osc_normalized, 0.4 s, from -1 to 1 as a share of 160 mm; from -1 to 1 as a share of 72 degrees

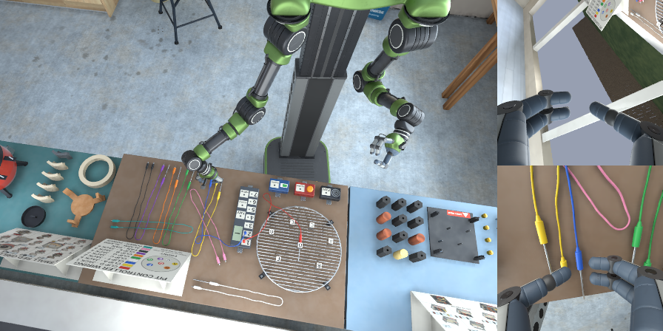R 393 -545 896, -1 -7 -100, -17 -98 7, 23, tips 0 -20 130, 12 20 131, -12 19 130. L 459 118 1336, 61 -78 13, 56 31 -76, 23, tips 0 21 129, 12 -20 131, -12 -20 131. Base. Camera 970 -329 2389, -41 -1 -91, -2 100 0

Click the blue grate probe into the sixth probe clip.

[0.016, -0.008, -0.110, 0.000, 0.001, 0.007, 0.64, 0.000, 0.000, 0.000, 0.000, 0.000, 0.000, 0.000, 0.000, 0.000, 0.000, 0.000, 0.000, 0.000, 0.000, 0.000, 0.64, 0.000, 0.000, 0.000, 0.000, 0.000, 0.000, 0.000, 0.000, 0.000, 0.000, 0.000, 0.000]
